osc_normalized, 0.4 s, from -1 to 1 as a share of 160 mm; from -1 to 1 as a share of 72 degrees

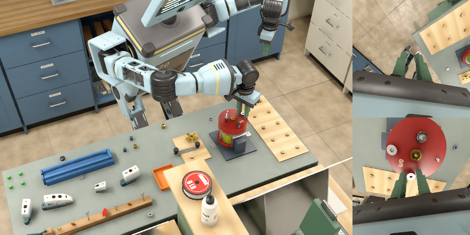R 518 48 138, 1 1 -100, -99 -17 -1, 23. L 368 327 220, 0 0 -100, 47 -88 0, 23. Base. Camera 1381 -948 1424, -56 43 -71, 62 78 -2

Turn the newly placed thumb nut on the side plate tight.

[0.002, -0.002, -0.002, -0.004, -0.005, 0.688, 0.59, 0.000, 0.000, 0.000, 0.000, 0.000, 0.000, 0.58, 0.000, 0.000, 0.000]
